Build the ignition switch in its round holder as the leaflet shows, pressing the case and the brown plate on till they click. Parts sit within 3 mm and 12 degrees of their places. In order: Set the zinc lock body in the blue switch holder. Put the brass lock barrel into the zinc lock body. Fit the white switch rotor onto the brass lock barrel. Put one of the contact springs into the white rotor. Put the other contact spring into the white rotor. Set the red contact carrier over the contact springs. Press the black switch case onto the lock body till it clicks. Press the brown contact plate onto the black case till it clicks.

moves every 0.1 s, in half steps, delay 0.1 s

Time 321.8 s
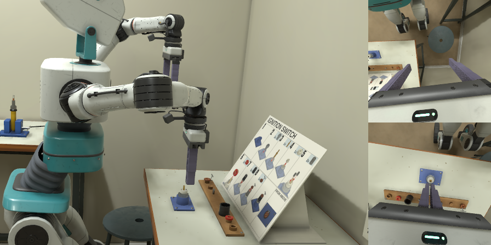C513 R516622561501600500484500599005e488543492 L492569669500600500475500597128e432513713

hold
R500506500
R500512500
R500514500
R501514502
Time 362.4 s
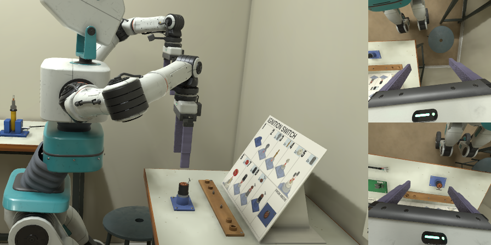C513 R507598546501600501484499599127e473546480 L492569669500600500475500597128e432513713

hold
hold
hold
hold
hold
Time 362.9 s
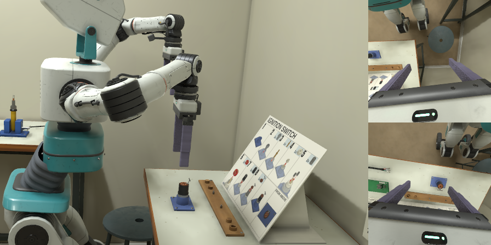C513 R507597545500600500484500599127e473546479 L492569669501600500475500597128e432513713

hold
hold
hold
hold
hold
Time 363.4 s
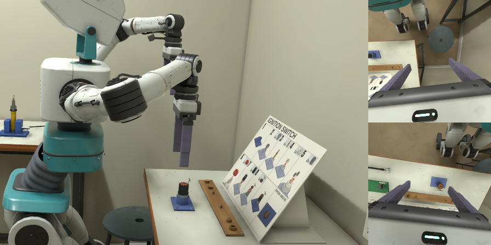C513 R507597545500600500484500599127e473546479 L492569669501600500475500597128e432513713

done
